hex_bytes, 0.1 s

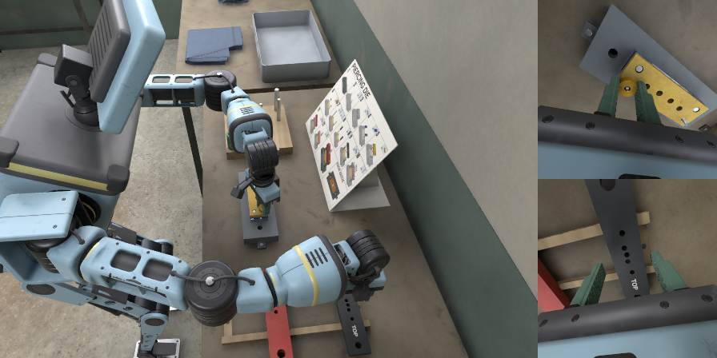R 188 869 394, 0 100 0, 99 0 11, 66. L -25 859 661, 0 100 0, -49 0 87, 23. Base. Camera 1757, -1 75 67, 100 1 0

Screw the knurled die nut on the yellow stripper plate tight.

80080080080080080066B80380B800800800800A4E800800800
